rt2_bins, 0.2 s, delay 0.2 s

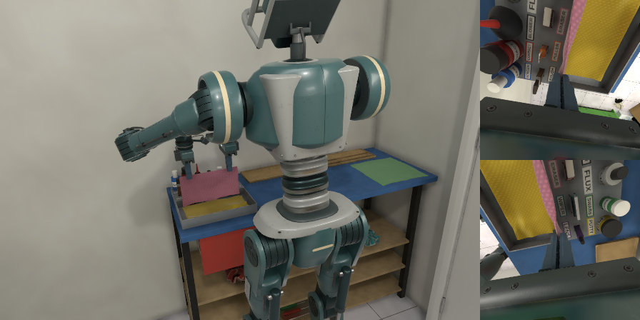R 480 80 139, 0 0 -100, 100 -1 0, 2. L 480 253 140, 0 0 -100, -100 1 0, 2. Base. Camera -747 416 685, 88 -28 -37, -32 -94 -6

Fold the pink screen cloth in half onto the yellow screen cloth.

0 128 128 128 128 128 128 255 128 128 128 127 130 128 255 128 128 128
